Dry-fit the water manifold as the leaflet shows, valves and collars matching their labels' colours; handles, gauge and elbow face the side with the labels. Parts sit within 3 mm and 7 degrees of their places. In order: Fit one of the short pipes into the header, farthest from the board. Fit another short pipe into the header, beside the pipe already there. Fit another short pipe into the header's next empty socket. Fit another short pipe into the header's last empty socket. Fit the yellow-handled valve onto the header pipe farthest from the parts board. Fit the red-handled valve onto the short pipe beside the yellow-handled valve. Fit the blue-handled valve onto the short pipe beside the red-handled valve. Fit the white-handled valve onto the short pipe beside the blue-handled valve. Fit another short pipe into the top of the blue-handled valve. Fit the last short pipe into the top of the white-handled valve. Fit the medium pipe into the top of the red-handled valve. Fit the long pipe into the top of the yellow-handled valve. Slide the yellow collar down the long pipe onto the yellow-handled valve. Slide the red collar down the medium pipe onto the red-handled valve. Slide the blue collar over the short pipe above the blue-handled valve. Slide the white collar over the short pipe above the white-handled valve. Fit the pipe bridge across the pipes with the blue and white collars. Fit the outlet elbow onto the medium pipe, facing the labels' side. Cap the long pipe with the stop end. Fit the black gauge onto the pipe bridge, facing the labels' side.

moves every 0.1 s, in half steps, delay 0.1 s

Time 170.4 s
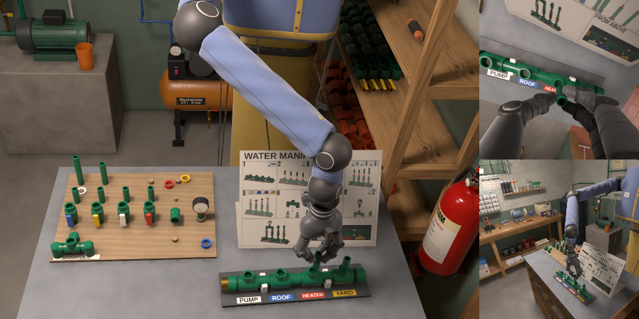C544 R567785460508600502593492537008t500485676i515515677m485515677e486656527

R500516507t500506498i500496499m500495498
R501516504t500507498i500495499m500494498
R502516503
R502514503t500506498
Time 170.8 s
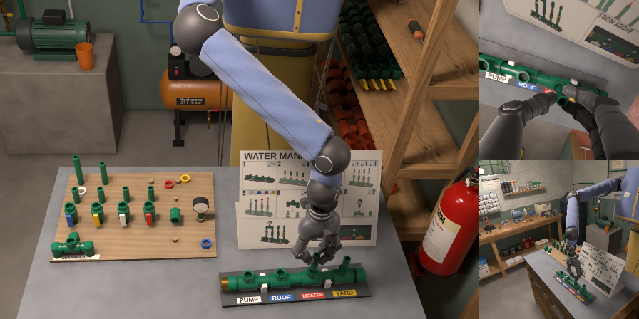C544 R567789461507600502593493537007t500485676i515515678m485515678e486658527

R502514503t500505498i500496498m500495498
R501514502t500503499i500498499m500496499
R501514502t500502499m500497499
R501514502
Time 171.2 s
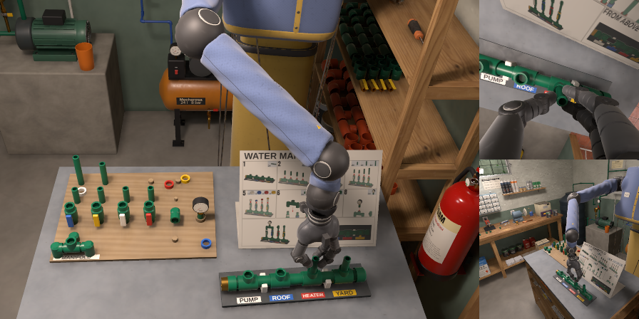C544 R567793461507600502593493537007t500485676i515515678m485515678e487661527

R502510503i500499499m500498499
hold
Rt500504499i500498499m500497499
Rt500506498i500496499m500495499
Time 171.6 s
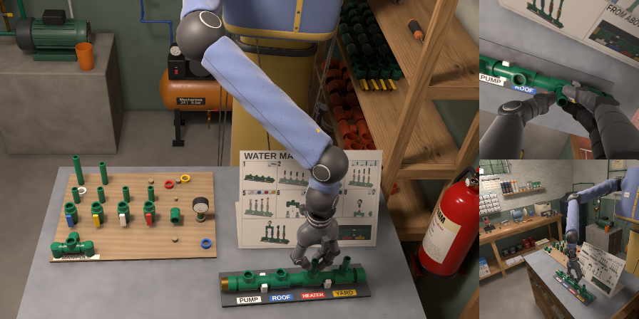C544 R567795461507600502593493537008t500485676i515515677m485515677e488663527

Rt500507497i500495498m500494498
Rt500503499i500497499m500497499
Rt500499500i500501500m500501500
R502498503t500498500i500502500m500502500
R501496502t500497500i500503500m500503500
R501492502t500496500i500504500m500504500
R501484502t500491500i500509500m500509500
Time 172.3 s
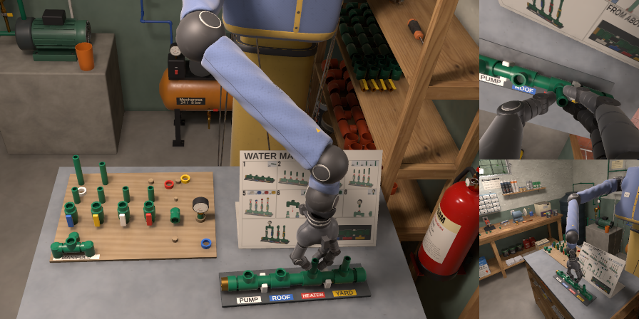C544 R567795461507600502593493537011t500483676i515517677m485517678e487663527

R502472503t500488500i500512500m500511500
R501458504t500490500i500509501
R487450506
R468454510i500502501e467468501
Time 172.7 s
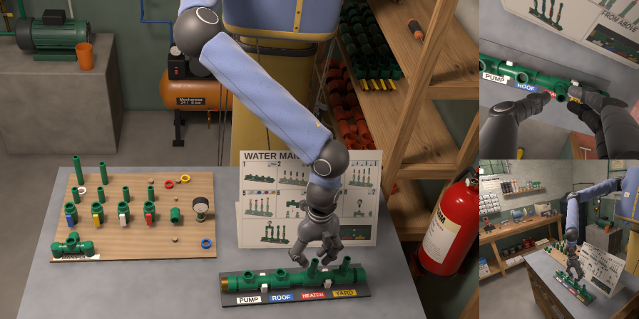C544 R567789461507600501593493537033t500472676i515527677m485527678e485659527

R443464516t500499500
R424474522
R410488527
R402494527503498501500
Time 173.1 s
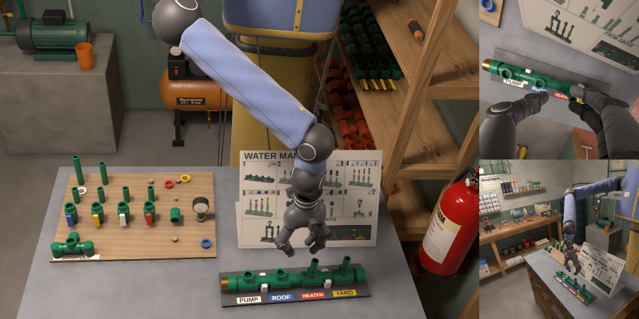C544 R554782464506600501593494537037t500470676i515529678m485529678e471652528

R401500528e417490520
R402504530500498500500e415490521
R401504532501498502500
R405506537
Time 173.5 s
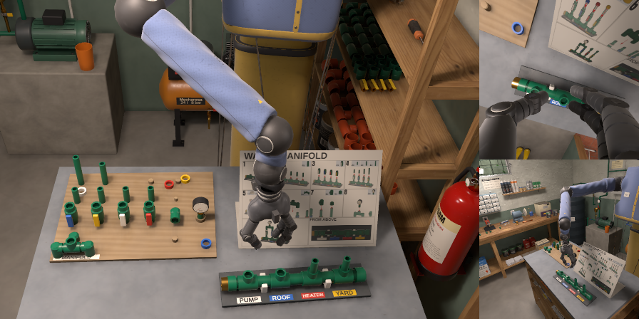C544 R532782470507600501592494538037t500469676i515529678m485529678e450649532

R404508540501498502500
R406504544e419496533
R410504549e421494536
R410506553500498500500e417498541
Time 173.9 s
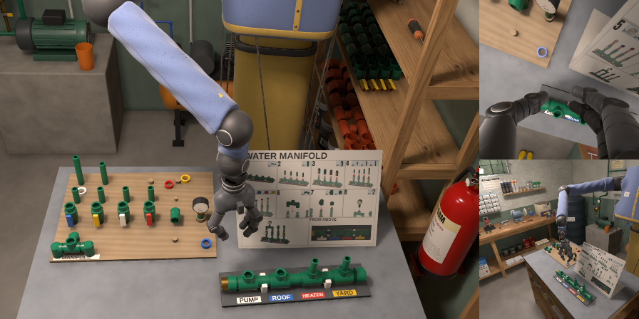C544 R510783478506600501592494539037t500469676i515529678m485529678e430648539

R413504554e421494544
R416506561503498501500e425500546
R420504563e426502547
R420508568501498502500e425504553
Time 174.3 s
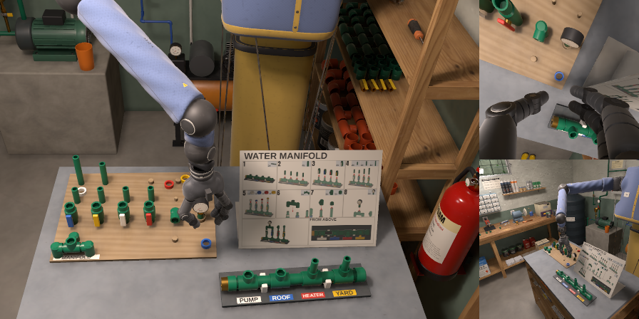C544 R490785490506600501591494541037t500469676i515529678m485529678e412646549

R424504570e427500556
R425506575501498502500e428500558
R429504577e430500561
R433506579e433502565
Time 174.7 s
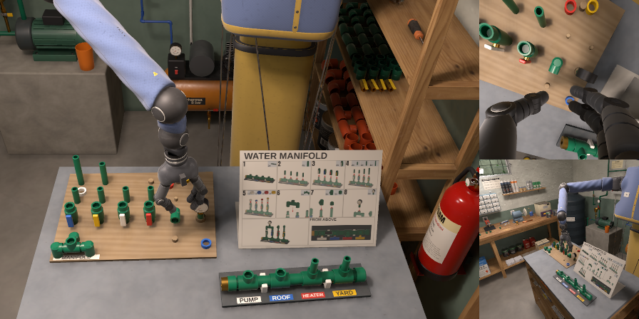C544 R472787505505600501591495542037t500469676i515529678m485529678e395646562

R434506578501498502500e438502566
R434510581e440504569
R439512577e443508570
R445516568e451510564
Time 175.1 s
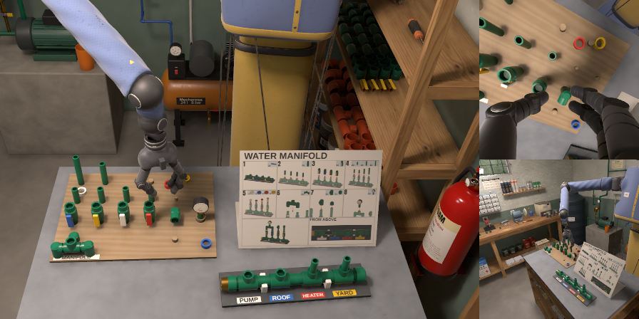C544 R457789522505600502590495543037t500469676i515529678m485529678e380646578

R457520555e462520554
R474522537e471536543
R487518521e481536529
R496506508e493516512
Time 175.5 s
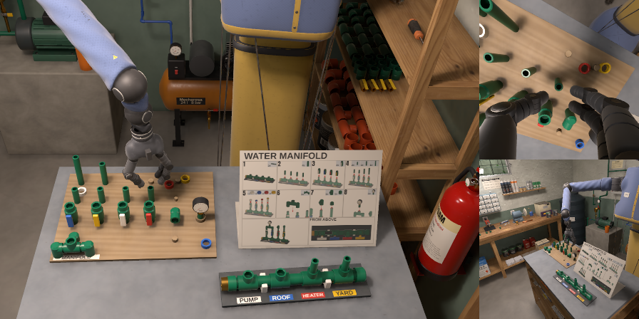C544 R447794534505600502590495543037t500469676i515529678m485529678e371650590

R501498502
hold
hold
R502508503t500504500i500495500m500496500
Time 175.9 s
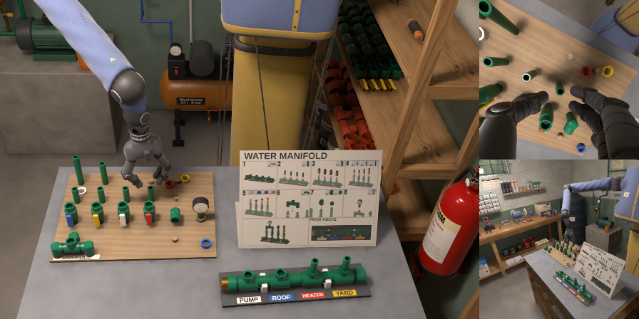C544 R446795535505600502590495543037t500469676i515529678m485529678e370652591

R502520503
R502526503t500504500i500495500
R503528501t500504501i500497500m500496501
R501526502t500506499i500495499m500496500
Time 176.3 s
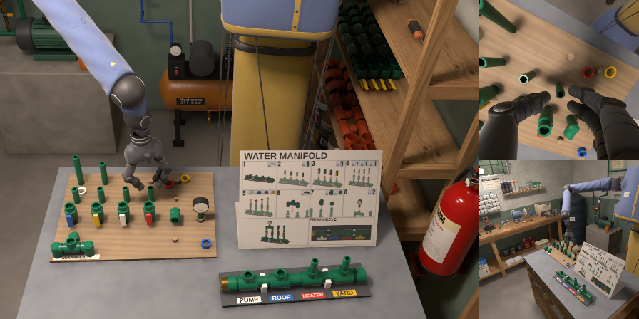C544 R446799535505600502590495543029t500473676i515525678m485526678e371654590

R501522502t500502500i500499500m500498500
R502516503
R502510503
hold
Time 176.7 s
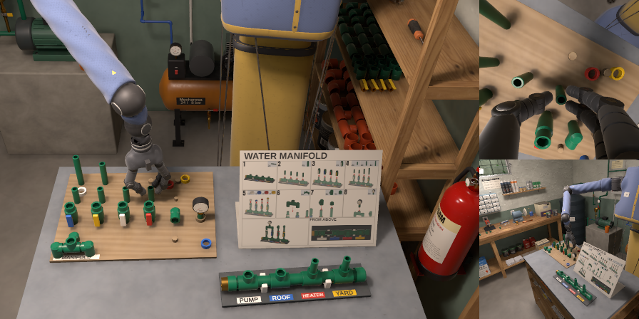C544 R446805535505600502590495543023t500477676i515522678m485523678e372657589

hold
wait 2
Rt500504500i500496500m500496500
Ri500495500
Rt500504500i500495500m500496500
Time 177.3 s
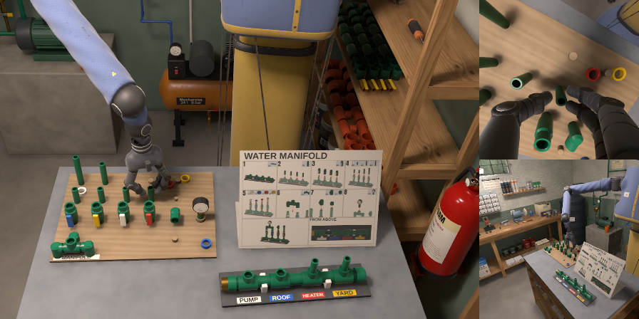C544 R446805535505600502590495543023t500477676i515522678m485522678e372658589

Rt500504500i500495500m500496500
Rt500504500m500496500
Rt500503499i500497499m500498499
R503498501500498500500t500510496i500492497m500493497
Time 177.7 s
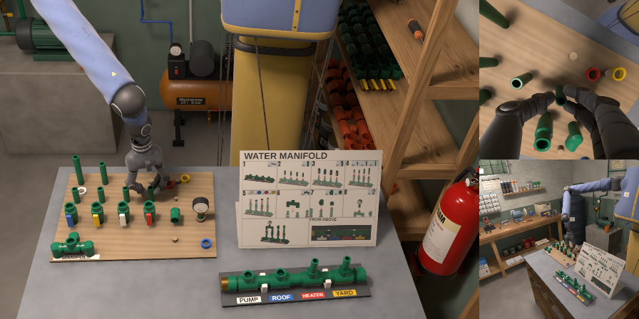C544 R446805535505600502590495543012t500482676i515516678m485517678e372658589

Rt500515493i500488495m500488495
R502496503t500514494m500489496
R502490503m500489496
R501482502
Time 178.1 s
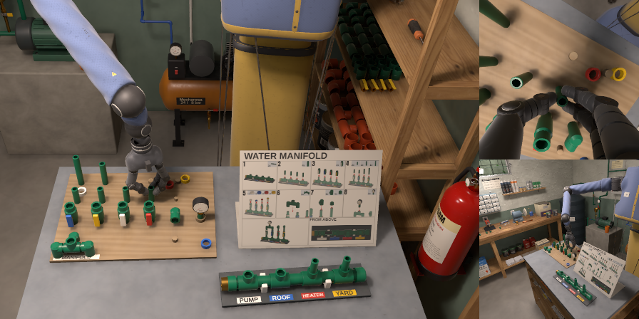C544 R446805535505600502590495544006t500485675i515513677m485515677e372658589

R501472502
R504466502i500491497m500490497e494484506
R504464502e494482506
R503464501e494482506
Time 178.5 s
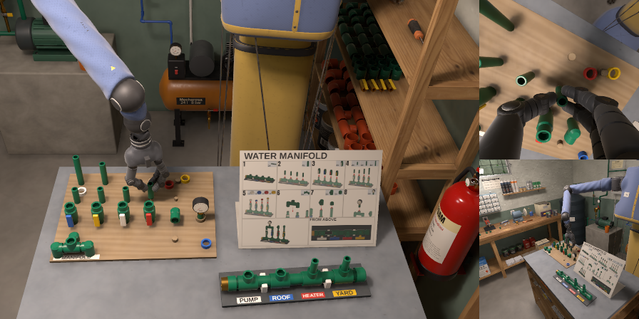C544 R446800535505600502590495544006t500486675i515513677m485515677e371655590

R503470501t500511496
R502478503t500510496i500492497m500491497
Rt500509496i500493497
R503494501t500509496m500492497
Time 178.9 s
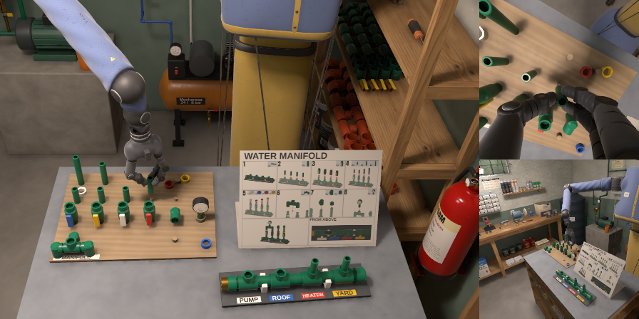C544 R446795535505600502590495544006t500485675i515513677m485515677e370652592

Rt500508497i500494498
Rm500493497
R502494503i500495498
R504480502t500507497
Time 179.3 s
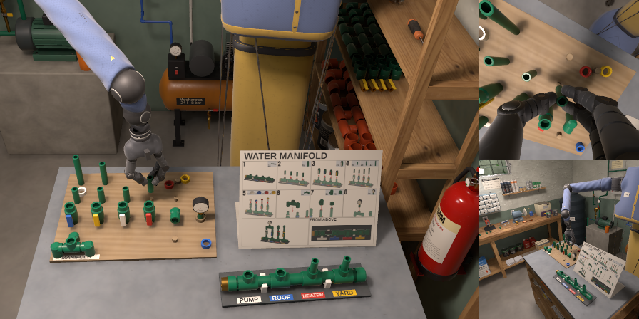C544 R446794535505600502590495544007t500485675i515513677m485515677e370652591

R509462496m500494498
R522450486
R537444475500502500500e515476476
R554450462e528476455
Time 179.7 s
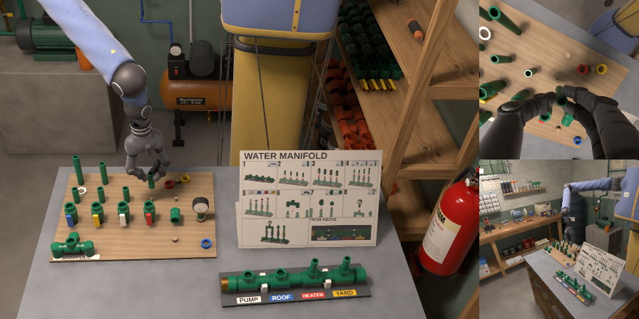C544 R448787533505600502590495544007t500485675i515513677m485515677e370649591

R569460449e543484438
R578470440500502500500e550490431
R583478437e557496428
R586488435e562502424
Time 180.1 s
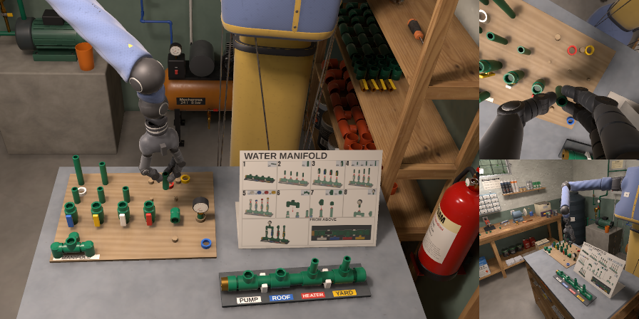C544 R462779523505600502591495542007t500485675i515513677m485515677e380645578

R586494435499502498500e566506429
R586494435
R586498435499502498500
R586498435
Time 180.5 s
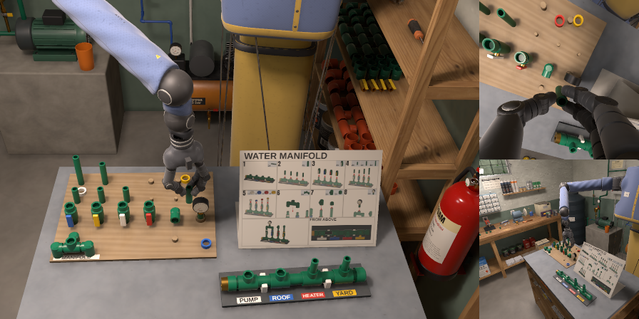C544 R480778508506600502591494541007t500485675i515513677m485515677e396645562

R586500435499502498500e577510439
R588500434
R588498434
R587498437499502498500
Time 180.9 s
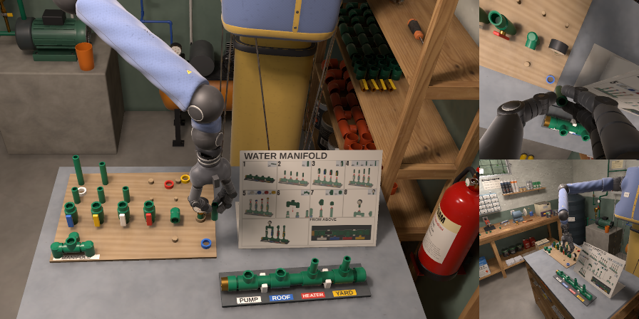C544 R500778492507600502591493540007t500485675i515513677m485515677e414647548

R586498435e589514453
R584500434497502499500e593510455
R586500435497502499500e596516457
R587504437e598520466
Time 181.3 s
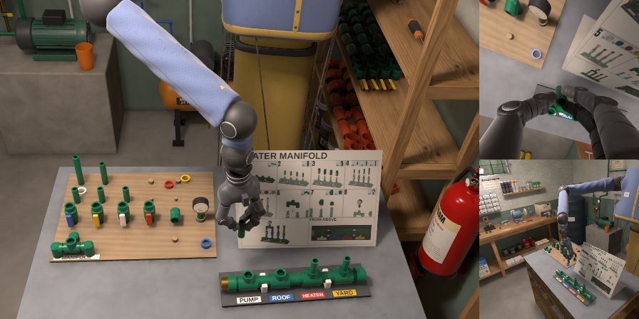C544 R519779478508600502592492539007t500485675i515513677m485515677e434649538

R585504436497502499500e604518464
R580508439
R568512447497502499500
R550514464
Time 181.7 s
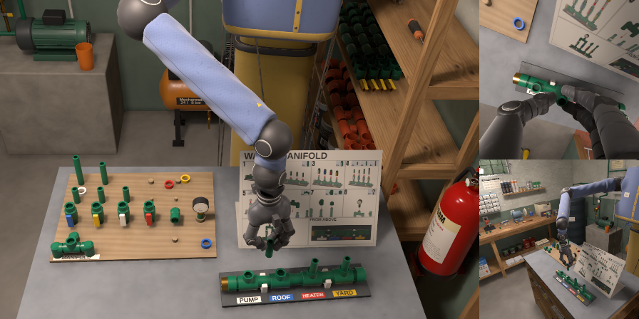C544 R537781463508600503592492538007t500485675i515513677m485515677e456653530

R532518479
R513512491
hold
hold
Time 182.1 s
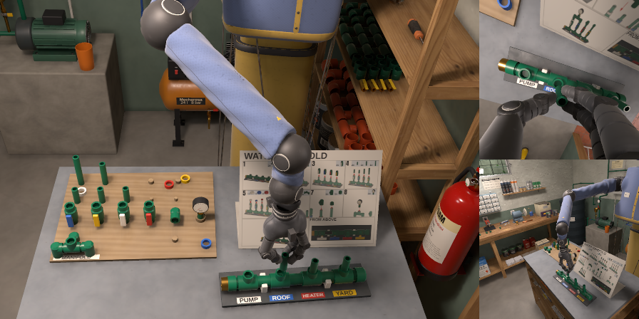C544 R545784457508600502592491537007t500485675i515513677m485515677e467656528

R501496502
hold
R501502504
R498508508
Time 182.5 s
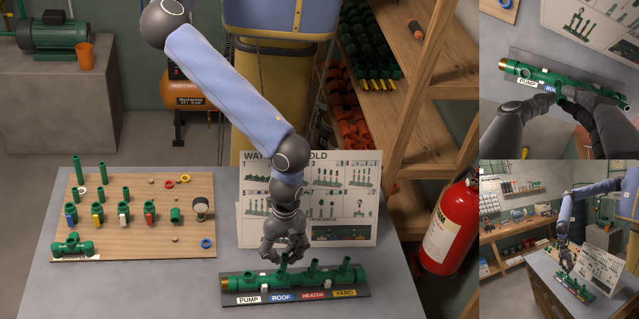C544 R545784457508600502592492537007t500485675i515513677m485515677e467656528

R498512508
R500514507499500503500
R502516506
R502516503
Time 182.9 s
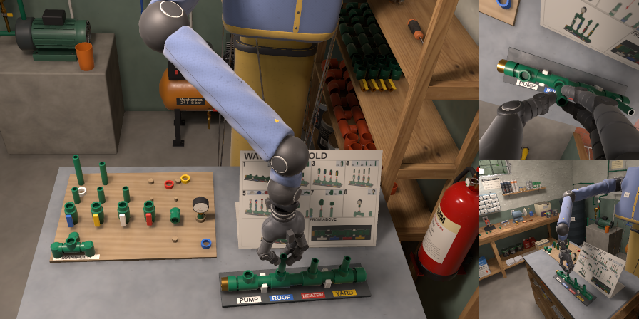C544 R544787458508600501593492537007t500485675i515513677m485515677e467658529

R501514502
R502514503
R502514503
R502514503
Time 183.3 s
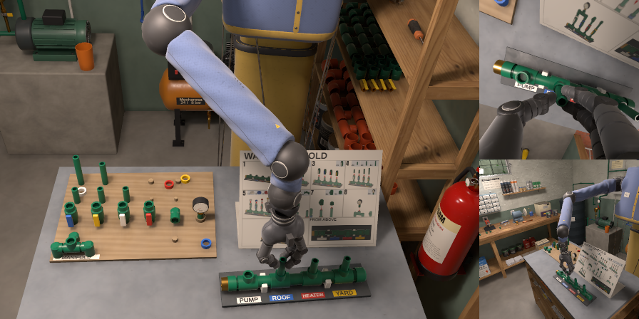C544 R544791458507600501593493537007t500485675i515513677m485515677e468661529

R501514502
R501512502
hold
R502500503m500493497
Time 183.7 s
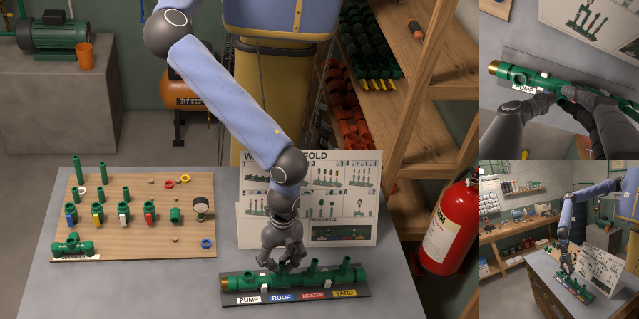C544 R544795458507600501593493537007t500485675i515513677m485515677e468663529

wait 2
Rt500506498i500496499m500494498
R501498502t500502499i500499499m500498499
R501496502t500499500i500501500m500501500
R502494503t500498500i500502500m500502500
